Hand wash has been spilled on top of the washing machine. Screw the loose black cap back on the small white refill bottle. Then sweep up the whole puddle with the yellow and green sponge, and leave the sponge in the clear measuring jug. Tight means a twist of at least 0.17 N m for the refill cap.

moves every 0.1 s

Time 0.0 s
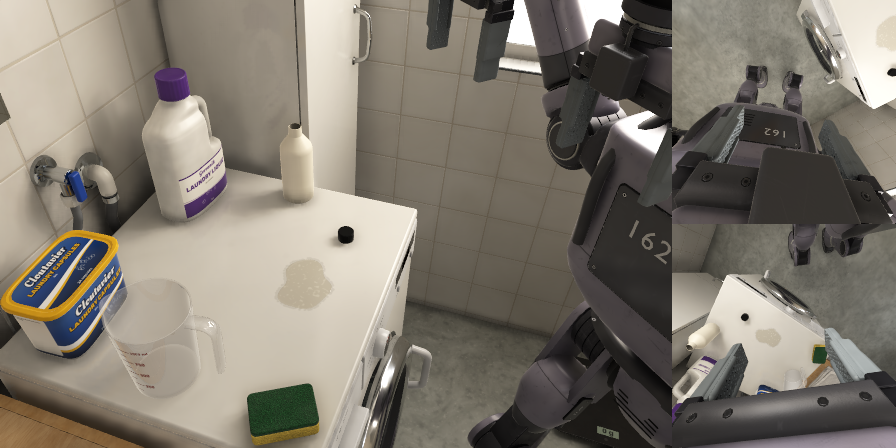C542 R536578418500600499543499410094e571554474 L562578360499600500457500590094e613544313

R500500500500500500460
R499504501500501500500
R496510504500503500500
R493518507500506500500
R490526510500508500500
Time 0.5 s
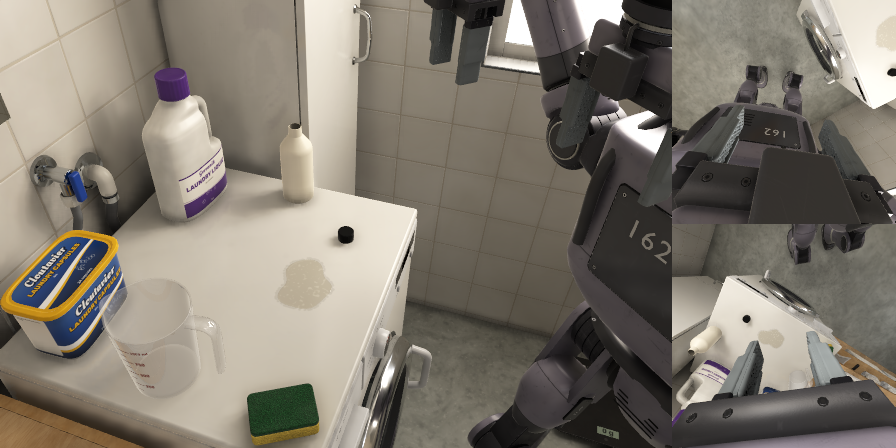C542 R535583420500600500538499407054e571555476 L562578360499600500457500590094e613544313

R488534513500511500500
R485541515500513500500
R483546517500515500500
R483548517500516500500
R483548517500516500500
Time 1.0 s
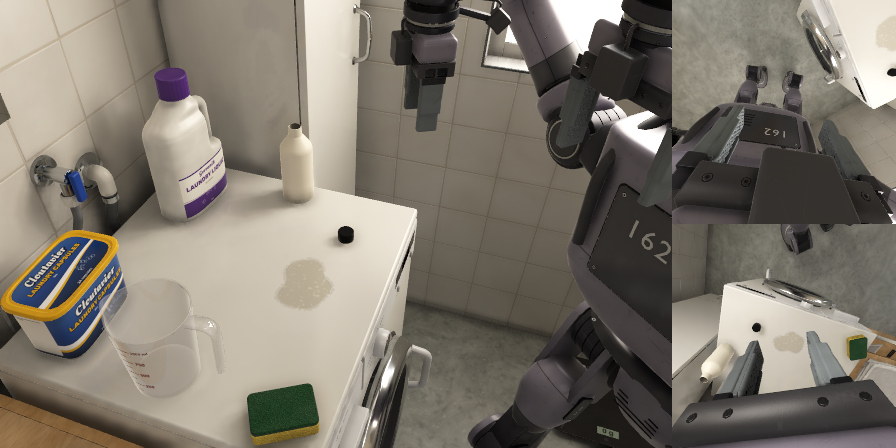C542 R528603428501600500516499401054e567567485 L562578360499600500457500590094e613544313

R483547517500516500500e495524516
R482548518500516500500
R483547518500516501500
R483548518501516501500
R483548518501516500500
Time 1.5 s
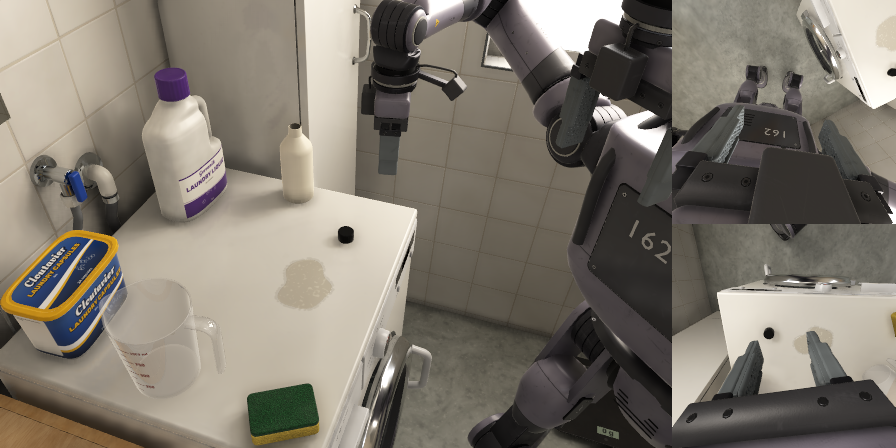C542 R518631438500600500485500401054e564581493 L562578360499600500457500590094e613544313

R482548518500516500500
R482547517500516501500e498520507
R483547517500516501500
R484546517501515500500
R485542516501514500500
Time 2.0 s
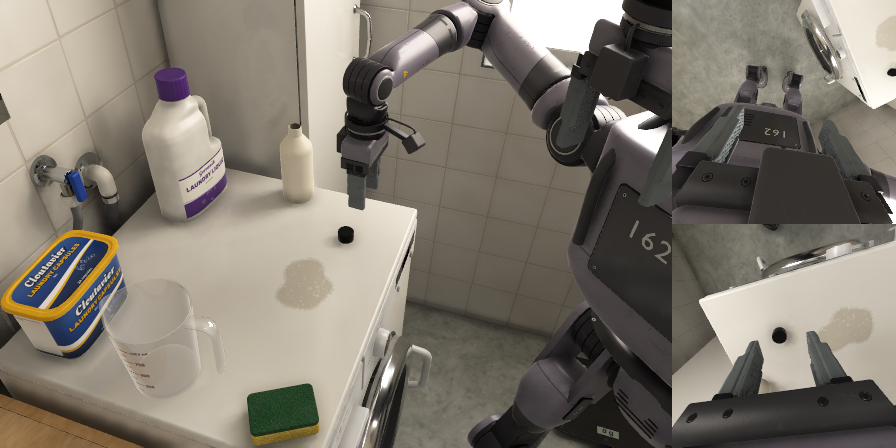C542 R509655447501600500458500409054e562592496 L562578360499600500457500590094e613544313

R487537514500512500500
R489530511500510501500
R491525509500508501500
R493519507500506500500
R495514505500505500500
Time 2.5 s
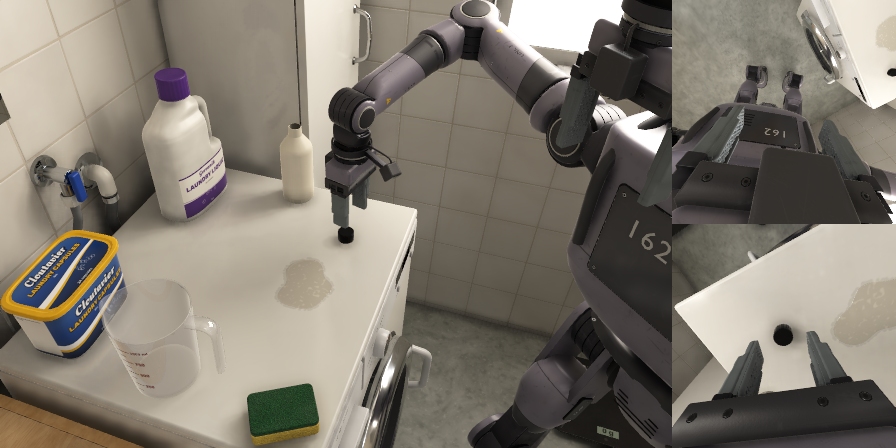C542 R505669452500600500444500417054e559597496 L562578360499600500457500590094e613544313

R497508503
hold
hold
R500501500
R499508501
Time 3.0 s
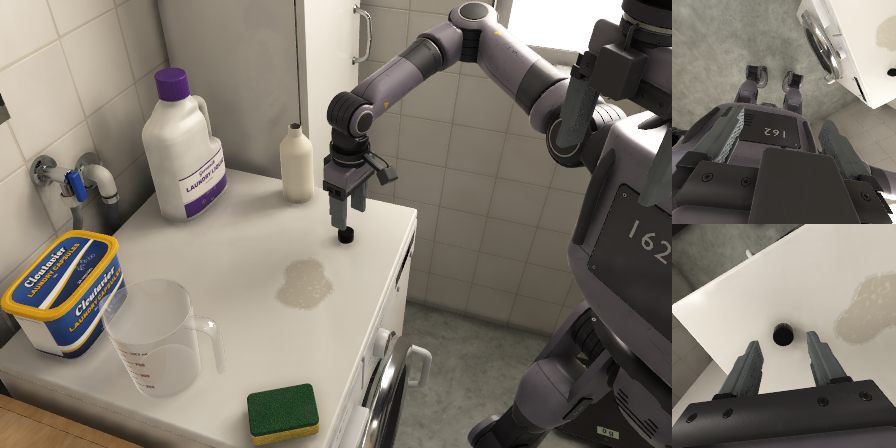C542 R504671452500600500443500418054e559598496 L562578360499600500457500590094e613544313

R499517501
R498524502
R498526502
R498523502
R499517501
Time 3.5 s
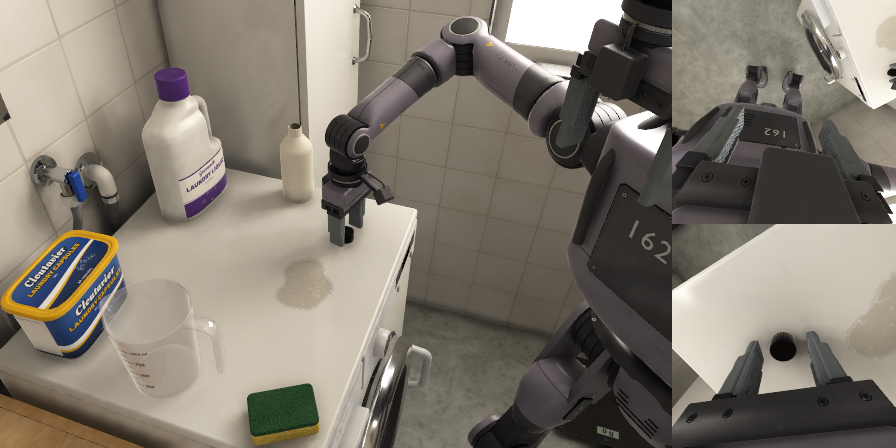C542 R503682453500600500443500418054e557605496 L562578360499600500457500590094e613544313

R499509501
hold
hold
hold
R500499500500500500460
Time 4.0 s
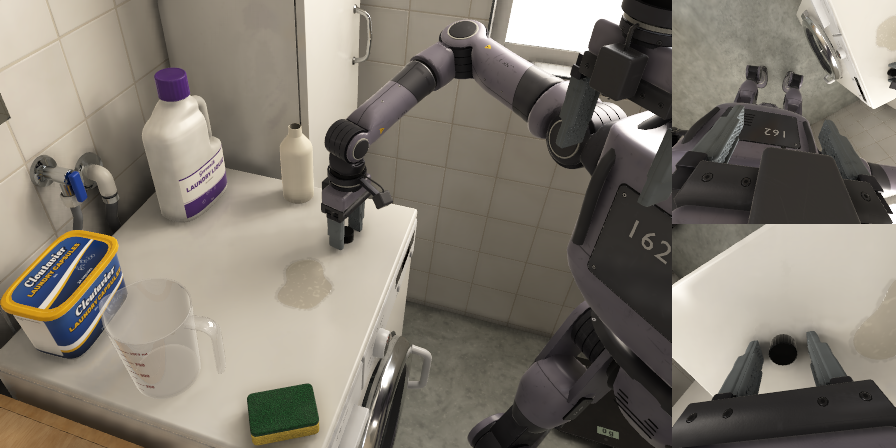C542 R503684453500600500443500418054e557606496 L562578360499600500457500590094e613544313

R500499500500500500460
R500500500500500500460
R500500500500500500460
R500500500500500500490
R500500500500500500490
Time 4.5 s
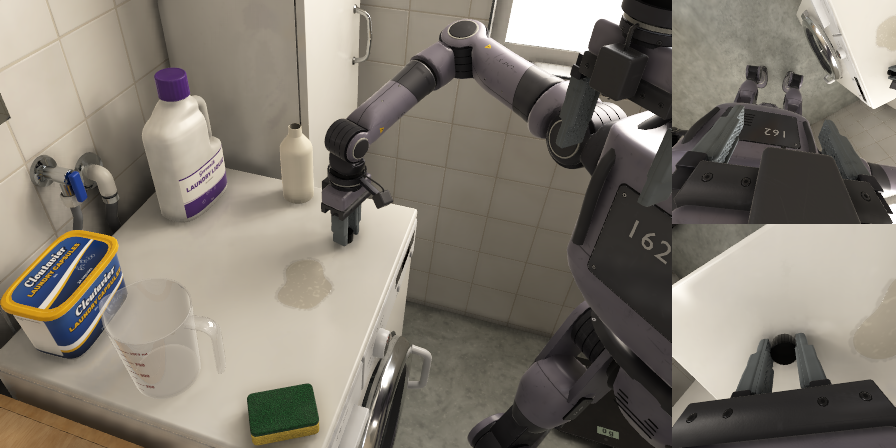C542 R503684453500600500443500418030e557606496 L562578360499600500457500590094e613544313

R500496500500500500490
R500488500
R500477500
R500467500
R501458500
